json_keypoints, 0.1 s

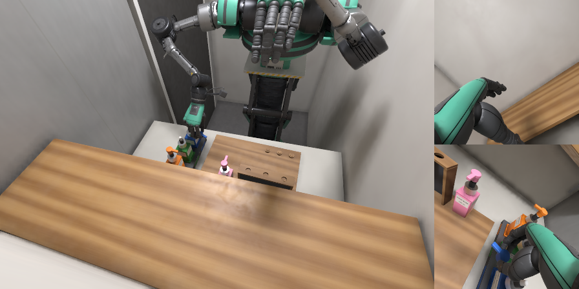R 421 -253 152, -1 1 -100, 99 -10 -1, 19, tips 16 30 125, 24 64 125, 7 64 125, -10 42 58, -22 40 53. L 582 2 624, 49 0 -87, -87 0 -49, 96, tips 15 12 123, 21 -106 124, 4 -106 125, -13 -107 122, -28 -104 102. Base. Camera 980 46 855, -57 -23 -78, -28 96 -8
{"right": {"points": [421.9, -253.4, 272.0, 401.2, -250.5, 152.3, 440.0, -254.6, 151.8], "thumb": [15.6, 29.9, 124.6], "index": [23.6, 63.6, 125.0], "middle": [6.7, 64.3, 125.3], "ring": [-10.3, 41.9, 58.3], "little": [-21.5, 40.5, 53.1]}, "left": {"points": [523.1, 1.6, 728.5, 532.1, 1.5, 595.5, 632.9, 1.9, 652.9], "thumb": [15.1, 12.0, 123.1], "index": [21.1, -105.6, 124.2], "middle": [4.0, -106.2, 125.3], "ring": [-12.5, -106.9, 121.5], "little": [-28.1, -104.4, 102.2]}, "base": [0.0, 0.0, 0.000]}

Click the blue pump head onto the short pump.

{"right": {"points": [409.3, -279.6, 293.7, 395.9, -279.6, 173.8, 419.8, -278.3, 173.6], "thumb": [15.6, 38.9, 122.6], "index": [23.4, 60.9, 124.4], "middle": [6.5, 60.1, 123.8], "ring": [-10.6, 42.2, 57.9], "little": [-21.5, 41.5, 52.1]}, "left": {"points": [523.0, 1.5, 728.6, 532.0, 1.5, 595.6, 632.7, 1.9, 653.0], "thumb": [15.0, 12.0, 123.1]}}
